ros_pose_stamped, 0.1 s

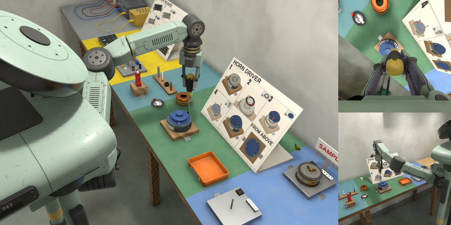R 757 166 232, 0 1 -100, 55 -84 0, 31. Base. Camera -5 -594 924, 51 60 -62, 76 -65 0
pose: {position: {x: 0.7570, y: 0.1656, z: 0.2321}, orientation: {x: -0.958, y: -0.287, z: -0.002, w: 0.002}}
gripper: {position: 0.0306}
base: {forward: 0.0000, left: 0.0000, turn_left: 0.000}

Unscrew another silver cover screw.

pose: {position: {x: 0.7584, y: 0.1657, z: 0.2311}, orientation: {x: -0.854, y: -0.521, z: 0.002, w: 0.001}}
gripper: {position: 0.0000}
